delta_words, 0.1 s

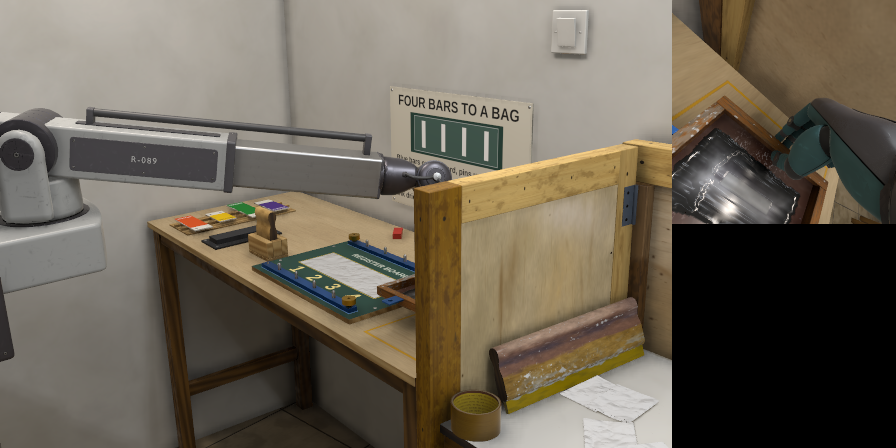R 222 572 1373, -12 98 18, 62 22 -76, 10, tips 16 34 122, 24 59 122, 7 58 123, -8 28 64, -17 31 56. Base. Camera 645, -1 29 96, 100 4 0

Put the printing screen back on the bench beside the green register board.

R right 28 down 2 near 36 ccw 1 tipright 1 close 10t500522490i499493498m499487494r500500499l500500501 B500500500
